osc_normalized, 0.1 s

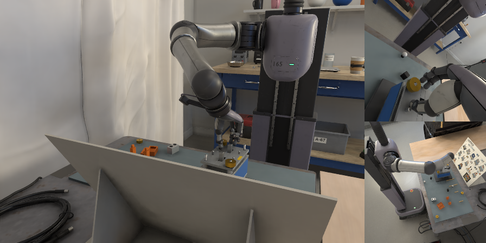R 445 -93 867, 0 0 -100, -91 41 0, 34, tips 13 17 105, 20 65 105, 5 62 105, -8 34 56. Base. Camera 1100 101 1146, -85 -43 -31, -45 89 0

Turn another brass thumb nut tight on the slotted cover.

[0.001, 0.003, 0.023, -0.004, -0.003, 0.110, 0.15, 0.000, 0.000, 0.000, 0.000, 0.000, 0.000, 0.000, 0.000, 0.000, 0.000, 0.000, 0.000, 0.000, 0.000, 0.000]
